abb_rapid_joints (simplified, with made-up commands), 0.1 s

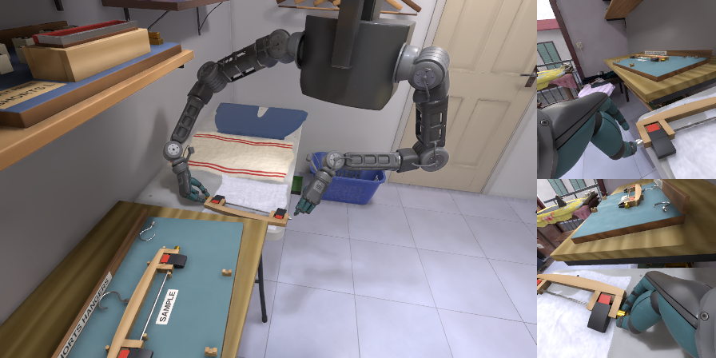R joints 21 65 -58 74 125 -48 -26, 387 -381 758, -46 54 -70, 89 30 -35, 4, tips 17 33 125, 17 60 126, 7 45 63, -10 43 56. L joints -17 21 -56 116 -44 -58 94, 293 -19 793, 22 -39 -90, -96 -27 -11, 13, tips 15 -27 125, 15 -67 126, 7 -43 74, -10 -40 66. Torso joints 416. Base. Camera 1095 289 1500, -73 -39 -56, -50 87 4
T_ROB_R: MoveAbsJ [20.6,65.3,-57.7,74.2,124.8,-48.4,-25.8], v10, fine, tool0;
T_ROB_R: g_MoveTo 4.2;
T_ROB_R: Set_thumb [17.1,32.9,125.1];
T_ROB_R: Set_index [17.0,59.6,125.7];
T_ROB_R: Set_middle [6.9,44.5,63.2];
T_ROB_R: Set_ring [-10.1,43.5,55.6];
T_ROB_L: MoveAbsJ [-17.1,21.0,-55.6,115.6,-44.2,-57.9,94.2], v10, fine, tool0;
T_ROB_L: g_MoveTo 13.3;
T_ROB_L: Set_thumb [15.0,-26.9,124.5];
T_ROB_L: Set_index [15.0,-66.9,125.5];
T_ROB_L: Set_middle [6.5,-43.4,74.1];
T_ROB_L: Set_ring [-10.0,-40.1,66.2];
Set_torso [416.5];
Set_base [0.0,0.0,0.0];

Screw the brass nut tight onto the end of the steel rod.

T_ROB_R: MoveAbsJ [20.8,65.2,-57.8,74.1,124.7,-48.7,-25.8], v10, fine, tool0;
T_ROB_R: g_MoveTo 10.6;
T_ROB_R: Set_thumb [16.8,26.7,123.9];
T_ROB_R: Set_index [15.6,66.6,124.6];
T_ROB_R: Set_middle [6.9,44.5,64.1];
T_ROB_R: Set_ring [-10.0,43.0,56.5];
T_ROB_L: Set_thumb [15.1,-26.3,124.3];
T_ROB_L: Set_index [15.0,-67.1,125.3];
T_ROB_L: Set_middle [6.5,-43.5,74.3];
T_ROB_L: Set_ring [-10.0,-40.1,66.3];
Set_base [-0.1,0.0,0.0];
